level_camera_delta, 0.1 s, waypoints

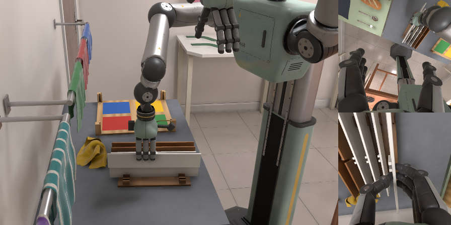R -61 678 1041, 0 100 -1, 6 -1 -100, 0, tips 0 -10 144, 23 7 146, 0 7 146, -23 7 146. L 125 249 965, 0 100 0, -45 0 89, 126, tips 0 76 145, 23 -74 147, 0 -74 147, -23 -74 147. Base. Camera 800, 1 44 90, 100 -3 0

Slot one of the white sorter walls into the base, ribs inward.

R498484507500500500501t500528482i500484492m500484492r500483492 L500500500500500500500 B500500500
